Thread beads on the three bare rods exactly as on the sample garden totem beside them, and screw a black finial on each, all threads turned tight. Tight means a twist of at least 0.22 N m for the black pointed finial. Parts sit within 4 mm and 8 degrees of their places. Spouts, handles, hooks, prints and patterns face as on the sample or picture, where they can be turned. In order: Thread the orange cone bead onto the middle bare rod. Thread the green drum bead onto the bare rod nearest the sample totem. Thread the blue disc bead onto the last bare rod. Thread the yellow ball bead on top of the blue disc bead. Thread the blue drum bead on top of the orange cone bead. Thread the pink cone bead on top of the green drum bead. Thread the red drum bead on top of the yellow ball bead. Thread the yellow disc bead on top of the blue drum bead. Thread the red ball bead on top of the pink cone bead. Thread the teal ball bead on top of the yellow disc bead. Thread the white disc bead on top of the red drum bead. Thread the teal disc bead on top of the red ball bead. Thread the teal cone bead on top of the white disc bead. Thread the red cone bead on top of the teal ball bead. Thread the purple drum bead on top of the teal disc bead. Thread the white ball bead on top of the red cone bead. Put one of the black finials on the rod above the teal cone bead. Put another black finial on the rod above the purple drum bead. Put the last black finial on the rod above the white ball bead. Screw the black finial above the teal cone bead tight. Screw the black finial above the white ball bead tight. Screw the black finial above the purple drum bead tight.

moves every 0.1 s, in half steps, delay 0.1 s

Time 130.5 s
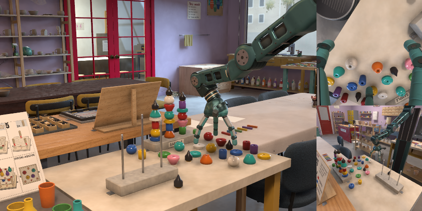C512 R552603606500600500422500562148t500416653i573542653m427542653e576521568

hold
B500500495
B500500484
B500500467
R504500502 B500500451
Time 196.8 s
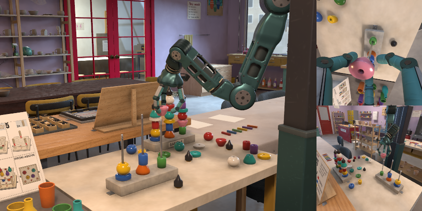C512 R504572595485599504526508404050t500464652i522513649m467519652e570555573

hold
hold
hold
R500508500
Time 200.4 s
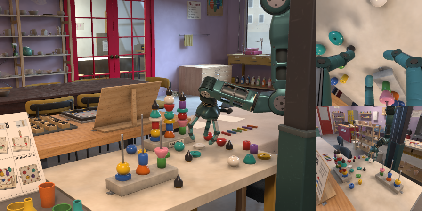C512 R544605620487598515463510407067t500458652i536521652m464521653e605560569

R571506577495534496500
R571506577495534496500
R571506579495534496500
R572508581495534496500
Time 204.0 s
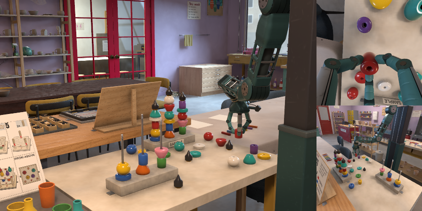C512 R587613673500600501409501458028t500478651i519511652m480511652e589554603

R418446457498468501500
R416450458498468501500
R415454456498468501500
R412456456498468501500
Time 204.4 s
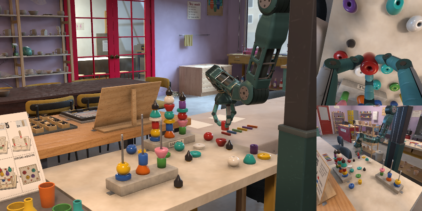C512 R569601663500600500422500437028t500478651i519511652m480511652e586556595

R412458456500468500500
R412460456500470500500
R412460456498472501500
R411460454498470501500
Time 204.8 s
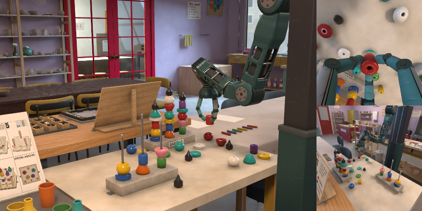C512 R551592653501600500439501421028t500478651i519511652m480511652e581556592

R413462453498470501500
R412464451498470501500
R413464448498470501500
R415464447499470503500
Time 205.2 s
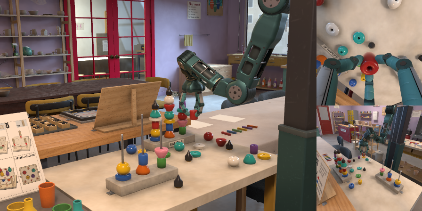C512 R532584643501600500458500409028t500478651i519511652m480511652e573554591

R417464444499470503500
R416466442498470501500
R420468440500470500500
R420468437500470500500
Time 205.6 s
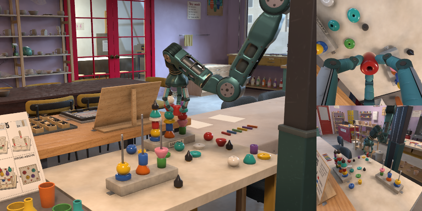C512 R514577630501600500479500402028t500478651i519511652m480511652e564551589

R421468434498470501500
R425470433498470501500
R427472429498470501500
R430472425498470501500
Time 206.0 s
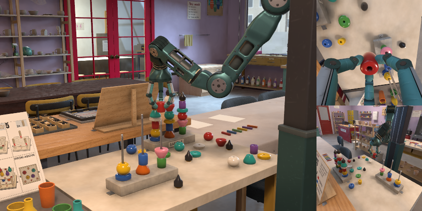C512 R497570616501600500502500400028t500478651i519511652m480511652e553547584

R434474420500470500500
R436478417501472502500
R440480415499472503500
R443484413498470501500
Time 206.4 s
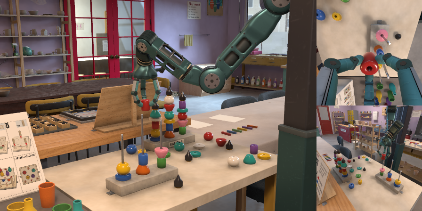C512 R483565598501600500524500403028t500478651i519511652m480511652e544541577

R445490412498470501500
R446500409498470501500
R448510410500468500500
R455532417500468500500
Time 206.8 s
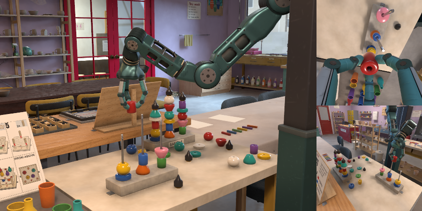C512 R471564578501600500545500411028t500478651i519511652m480511652e538536568

R465550430499470503500
R481556455499476503500
R497548479498486501500
R503530494498494501500t500528484i464481473m537478470
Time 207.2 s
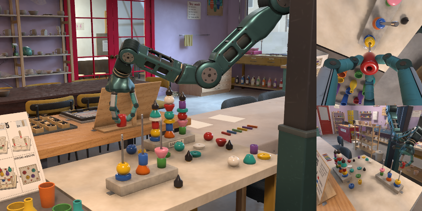C512 R465574565501600501562500422028t500478651i519511652m480511652e538535562

hold
hold
hold
R499508503
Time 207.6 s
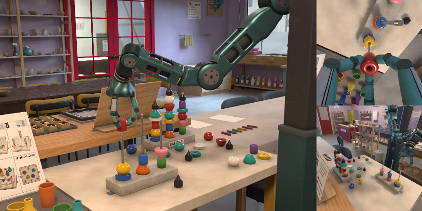C512 R465576565500600500563500423028t500478651i519511652m480511652e539536562

R499516503
R499520503
R500520500
R500528500
